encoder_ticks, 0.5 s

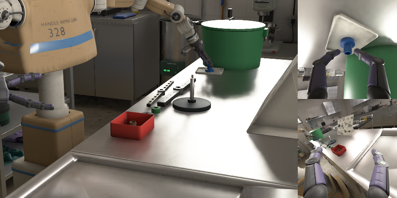R joints -4 69 23 70 -81 55 128, 371 -460 224, 56 82 -14, 75 -57 -34, 126, tips 0 -74 146, 0 74 147. L joints 90 88 -120 61 -32 -1 26, 326 805 43, 39 40 -83, -71 71 0, 35, tips 0 26 146, 0 -26 146. Torso joints 578. Base. Camera 1250 -1435 585, -47 83 -29, 87 49 0
2007,2838,2310,2840,1131,2669,3502,126,0,-74,146,0,74,147,3076,3044,684,2746,1686,2042,2343,35,0,26,146,0,-26,146,578,0,0,2048

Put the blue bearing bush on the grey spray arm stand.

2006,2838,2311,2840,1130,2669,3501,126,0,-74,146,0,74,147,3057,3032,674,2734,1710,2052,2359,20,0,17,146,0,-19,147,578,0,0,2048
